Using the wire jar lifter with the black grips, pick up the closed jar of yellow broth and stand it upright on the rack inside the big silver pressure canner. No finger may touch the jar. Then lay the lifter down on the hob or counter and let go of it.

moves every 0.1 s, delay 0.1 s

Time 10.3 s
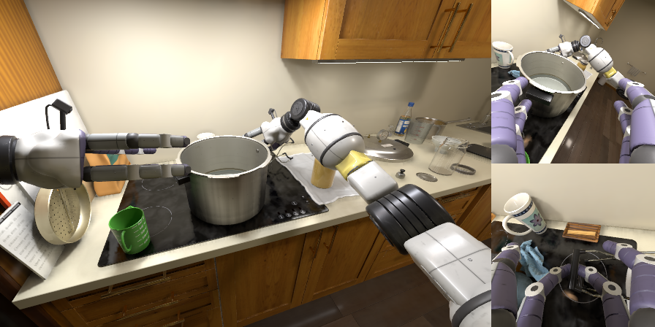C530 R512611478447569550580520557187t529368730i529581735m471511733r471489732e589584327 L447563356576529558565461435202t529617735i529383734m471383734r471617734e300511228

hold
hold
hold
R501497500
R502495501500501499500
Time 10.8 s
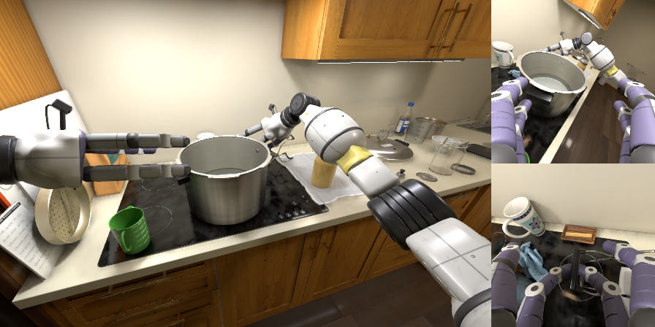C530 R513608479450570551581519555187t529368730i529581735m471511733r471490732e589582328 L447563356576529558565461435202t529617735i529383734m471383734r471617734e300510228

R505489502500502498500
R508483502501503497500
R512477502502504496500
R516474503502505495500
R518473503501505495500
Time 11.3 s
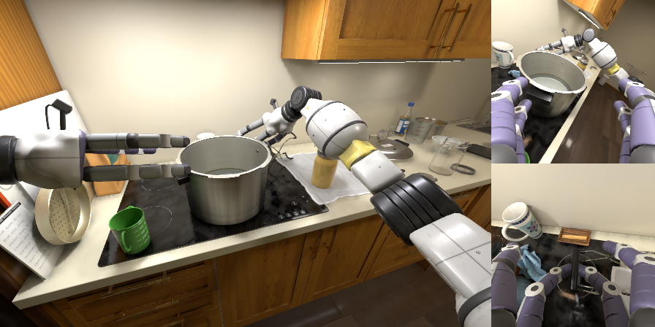C530 R517601480455571554584514552187t529368730i529581735m471511733r471490732e590578328 L447563356576529558565461435202t529617735i529383734m471383734r471617734e300511228

R519472503501506495500
R521472502501507495500
R521473500501507496500
R519474497501508497500
R517473493500509498500
